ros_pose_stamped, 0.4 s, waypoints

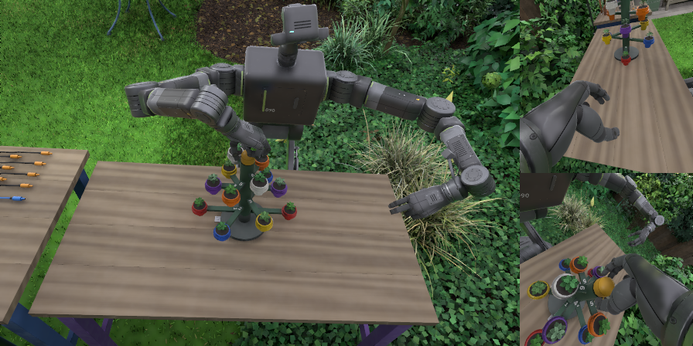R 444 -120 332, 0 -1 -100, -21 98 -1, 48, tips 15 15 124, 24 78 125, 6 78 125, -10 40 66, -21 39 60. L 482 382 181, -37 -17 -91, -43 90 0, 60, tips 15 -9 124, 24 -84 125, 6 -84 125, -10 -40 66, -21 -39 59. Base. Camera 1107 -133 998, -67 5 -74, 0 100 7
right_pose: {position: {x: 0.4440, y: -0.1202, z: 0.3317}, orientation: {x: -0.106, y: 0.994, z: -0.005, w: 0.001}}
right_gripper: {position: 0.0481}
right_thumb: {thumb_x: 0.0147, thumb_y: 0.0152, thumb_z: 0.1241}
right_index: {index_x: 0.0241, index_y: 0.0782, index_z: 0.1253}
right_middle: {middle_x: 0.0059, middle_y: 0.0783, middle_z: 0.1254}
right_ring: {ring_x: -0.0102, ring_y: 0.0401, ring_z: 0.0661}
right_little: {little_x: -0.0210, little_y: 0.0388, little_z: 0.0596}
left_pose: {position: {x: 0.4815, y: 0.3823, z: 0.1814}, orientation: {x: 0.216, y: -0.954, z: 0.045, w: 0.203}}
left_gripper: {position: 0.0597}
left_thumb: {thumb_x: 0.0150, thumb_y: -0.0093, thumb_z: 0.1245}
left_index: {index_x: 0.0237, index_y: -0.0838, index_z: 0.1253}
left_middle: {middle_x: 0.0062, middle_y: -0.0842, middle_z: 0.1253}
left_ring: {ring_x: -0.0099, ring_y: -0.0402, ring_z: 0.0658}
left_little: {little_x: -0.0213, little_y: -0.0387, little_z: 0.0594}
base: {forward: 0.0000, left: 0.0000, turn_left: 0.000}

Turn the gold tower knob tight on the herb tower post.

right_pose: {position: {x: 0.4446, y: -0.1192, z: 0.3311}, orientation: {x: -0.520, y: 0.854, z: -0.006, w: -0.002}}
right_thumb: {thumb_x: 0.0147, thumb_y: 0.0144, thumb_z: 0.1243}
right_index: {index_x: 0.0241, index_y: 0.0781, index_z: 0.1252}
right_middle: {middle_x: 0.0058, middle_y: 0.0783, middle_z: 0.1247}
right_ring: {ring_x: -0.0103, ring_y: 0.0402, ring_z: 0.0653}
right_little: {little_x: -0.0207, little_y: 0.0387, little_z: 0.0596}
left_pose: {position: {x: 0.4816, y: 0.3828, z: 0.1812}, orientation: {x: 0.216, y: -0.954, z: 0.046, w: 0.204}}
left_gripper: {position: 0.0595}
left_thumb: {thumb_x: 0.0151, thumb_y: -0.0093, thumb_z: 0.1245}
left_index: {index_x: 0.0237, index_y: -0.0840, index_z: 0.1253}
left_middle: {middle_x: 0.0062, middle_y: -0.0837, middle_z: 0.1253}
left_little: {little_x: -0.0209, little_y: -0.0388, little_z: 0.0592}
base: {forward: -0.0001, left: -0.0001, turn_left: 0.000}
